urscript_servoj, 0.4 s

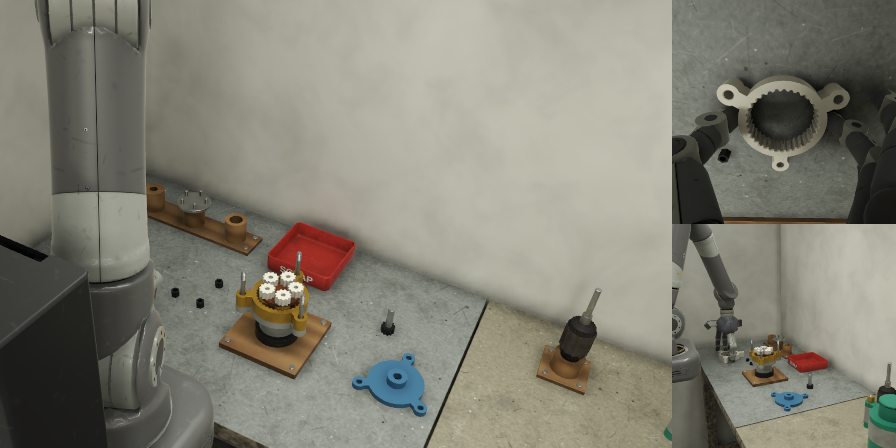R joints -23 11 16 138 -14 37 -57, 334 220 24, 0 1 -100, 0 100 1, 89, tips 0 -59 176, 30 98 174, 0 54 178, -30 98 175. Torso joints 654. Camera -376 -415 853, 77 28 -58, 41 -90 11
servoj([-0.4062, 0.1847, 0.2730, 2.4046, -0.2385, 0.6412, -1.0008])
rq_move(105)
set_thumb([0.000, -0.059, 0.176])
set_index([0.030, 0.098, 0.174])
set_middle([0.000, 0.054, 0.178])
set_ring([-0.030, 0.098, 0.175])
set_torso([0.654])

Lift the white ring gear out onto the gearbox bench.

servoj([-0.4033, 0.1843, 0.2737, 2.4061, -0.2340, 0.6375, -1.0054])
rq_move(81)
set_thumb([0.000, -0.063, 0.175])
set_index([0.030, 0.112, 0.166])
set_middle([0.000, 0.065, 0.178])
set_ring([-0.030, 0.112, 0.167])
